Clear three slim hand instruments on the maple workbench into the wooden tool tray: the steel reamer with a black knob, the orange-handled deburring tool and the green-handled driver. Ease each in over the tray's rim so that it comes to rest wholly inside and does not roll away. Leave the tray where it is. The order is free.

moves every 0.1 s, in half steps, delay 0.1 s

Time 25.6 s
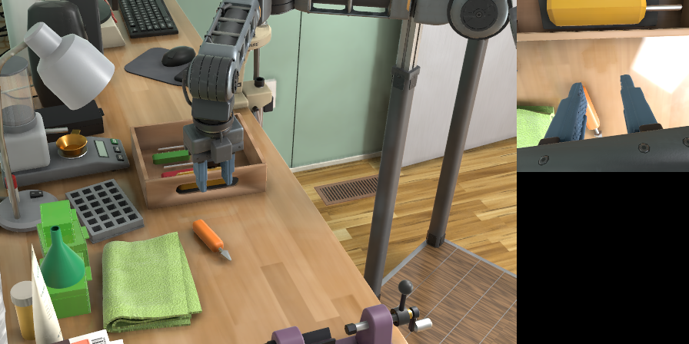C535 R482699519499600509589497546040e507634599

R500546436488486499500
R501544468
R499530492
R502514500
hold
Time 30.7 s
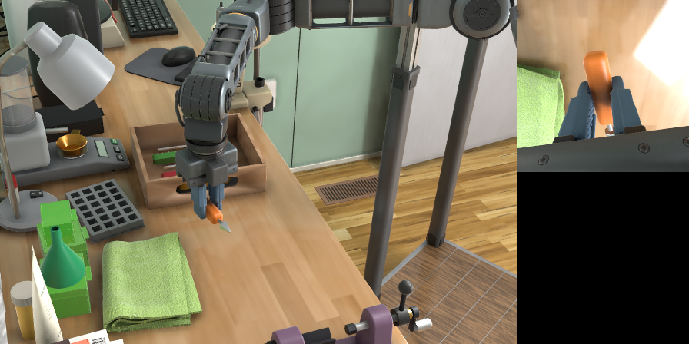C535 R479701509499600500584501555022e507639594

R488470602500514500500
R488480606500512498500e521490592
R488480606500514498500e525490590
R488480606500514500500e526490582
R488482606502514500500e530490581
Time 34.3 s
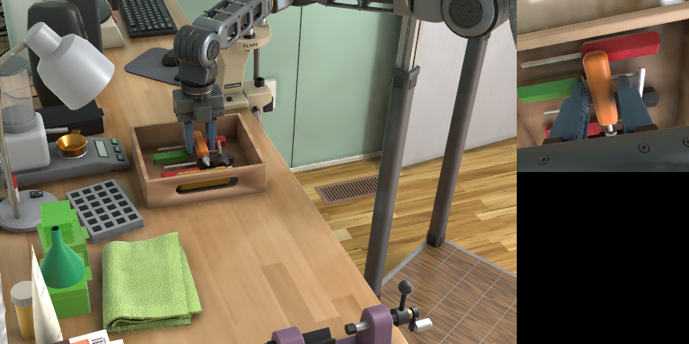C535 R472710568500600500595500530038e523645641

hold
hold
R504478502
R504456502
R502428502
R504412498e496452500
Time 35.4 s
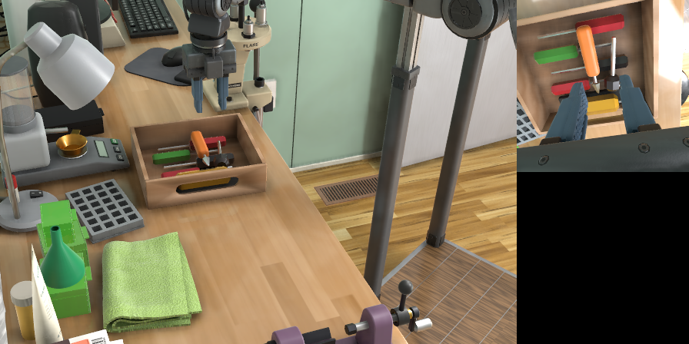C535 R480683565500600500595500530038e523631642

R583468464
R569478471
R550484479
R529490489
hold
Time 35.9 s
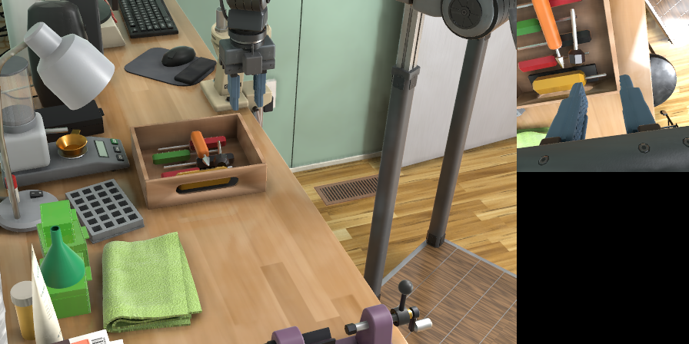C535 R496677557500600500595500530038e523626642

hold
hold
hold
hold
hold
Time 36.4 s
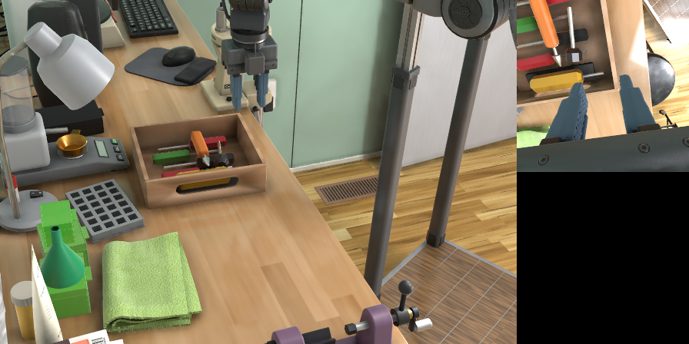C535 R497677557500600500595500530038e523626642

hold
hold
hold
hold
hold
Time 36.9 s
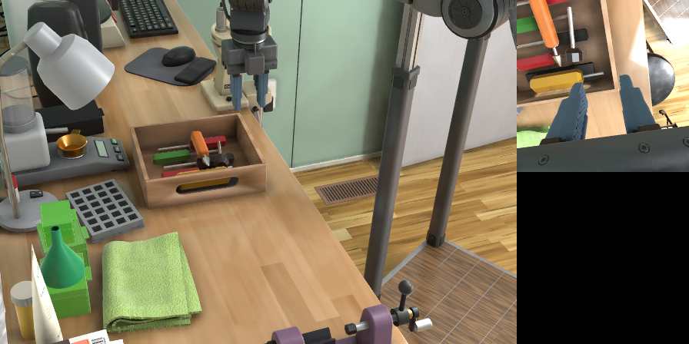C535 R497677557500600500595500530038e523626642

done
